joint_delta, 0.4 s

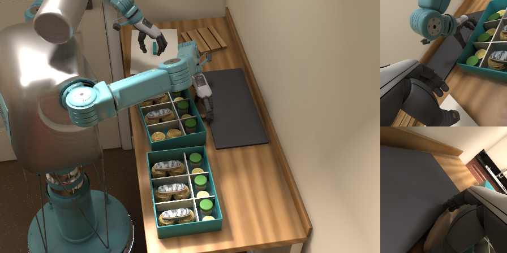R joints 101 2 -117 65 87 -106 153, 531 -135 22, -5 -9 -100, -4 -100 9, 96, tips 15 -13 123, 21 104 125, 4 107 125. L joints 94 55 -82 129 68 -66 41, 447 136 134, 0 0 -100, -79 61 0, 39, tips 15 -20 124, 21 -74 125, 4 -74 126. Torso joints 276. Base. Camera -163 -1390 1386, 32 62 -71, 89 -45 0

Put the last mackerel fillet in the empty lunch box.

R496511514501516494539500t500500500i500502500m500500500 L500500500500500500500501t500501500i500500500m500500500 B500500500
